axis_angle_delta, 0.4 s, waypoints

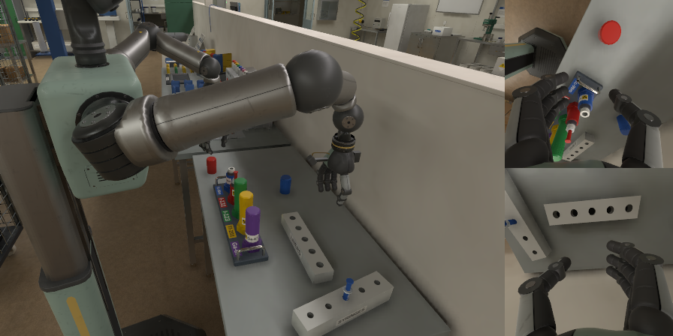R 618 -203 220, 0 0 -100, 17 98 0, 55, tips 0 -37 145, 23 35 146, 0 35 147, -23 35 147. L 427 319 176, -1 -3 -100, 95 32 -2, 63, tips 0 41 145, 23 -39 147, 0 -40 147, -23 -39 147. Base. Camera 84 -775 721, 37 79 -49, 91 -41 2

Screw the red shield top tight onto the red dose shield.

right position: 0.0 0.0 0.0; rotation: 0.40 -0.91 -0.04 0.1; gripper: 5.5; thumb: 0.0 0.0 0.0; index: 0.0 0.1 0.0; middle: 0.0 0.0 0.0; ring: 0.0 0.0 0.0
left position: 0.5 8.0 -2.7; rotation: 0.02 0.04 1.00 27.3; gripper: 6.2; thumb: 0.0 0.0 0.0; index: 0.0 0.0 0.0; middle: 0.0 0.0 0.0; ring: 0.0 0.1 0.0
base: 0.0 0.0 0.0
